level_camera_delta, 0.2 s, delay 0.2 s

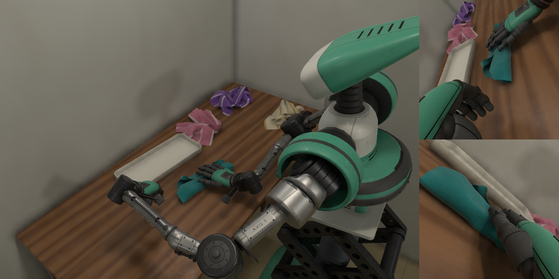R -13 952 879, -23 94 25, -68 -34 65, 30, tips 55 104 74, 27 143 97, 5 153 102, -18 145 97, -40 123 85. L -214 841 705, -1 100 2, -33 1 -94, 51, tips 14 -14 124, 21 -79 125, 4 -80 126, -13 -80 122, -28 -82 109. Base. Camera 1708, -2 62 78, 100 4 0

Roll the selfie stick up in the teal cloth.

R489503509500500500501t500500500i500500500m500500500r500500500l499499500 L500500500500500500501t500501500i500500500m500500500r500500500l500500500 B500500500
